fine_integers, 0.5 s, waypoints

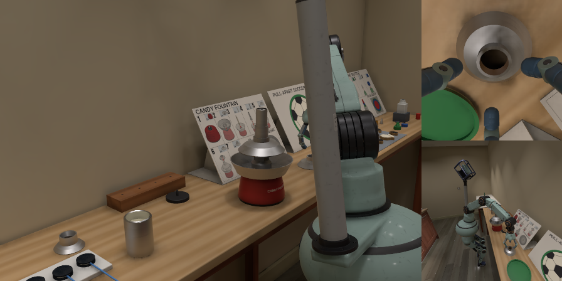R 342 -544 889, 0 -2 -100, 100 7 0, 66, tips 0 -41 147, 36 21 147, -36 21 146. Base. Camera -422 921 1369, 64 -72 -27, -75 -66 -3
34153,-54426,88901,21294,22924,-231,6643,0,-4098,14674,3596,2051,14663,-3575,2061,14644,0,0,0

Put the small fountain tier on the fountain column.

34090,-54002,84357,21289,22917,-236,6679,0,-4123,14678,3640,2028,14670,-3609,2035,14652,-7,-8,2
